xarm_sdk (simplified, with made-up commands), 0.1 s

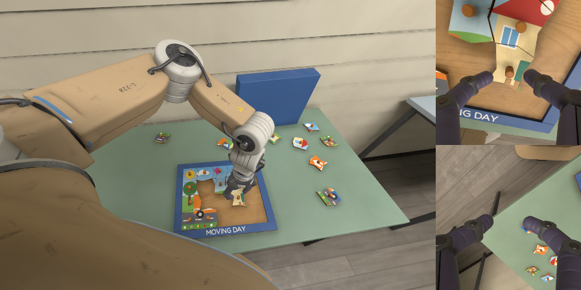R 320 -291 326, 0 0 -100, 0 100 0, 33, tips 0 -25 146, 0 25 146. L 325 102 54, 0 0 -100, 82 -58 0, 34, tips 0 26 146, 0 -25 147. Base. Head 31 52. Camera 86 37 628, 53 33 -78, 52 -85 0
right.set_servo_cartesian([320.4, -291.4, 325.7, 179.8, 0.0, 180.0])
right.set_gripper_position(225)
right.move_thumb(0.0, -25.3, 145.8)
right.move_index(0.0, 24.6, 146.4)
left.set_servo_cartesian([324.8, 101.7, 53.9, -179.9, 0.1, 54.6])
left.set_gripper_position(231)
left.move_thumb(0.0, 25.6, 146.4)
left.move_index(0.0, -25.3, 146.8)
base.move(0.0, 0.0, 0.0)
head.move(31.5, 51.5)

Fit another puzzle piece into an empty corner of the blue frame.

right.set_servo_cartesian([320.4, -291.0, 325.9, 179.9, 0.0, 180.0])
right.set_gripper_position(230)
right.move_thumb(0.0, -25.4, 145.9)
right.move_index(0.0, 25.5, 146.7)
left.set_servo_cartesian([331.1, 134.3, 71.7, -180.5, -0.2, 64.1])
left.set_gripper_position(232)
left.move_thumb(0.0, 26.4, 145.9)
left.move_index(0.0, -25.7, 147.1)
head.move(31.4, 51.5)
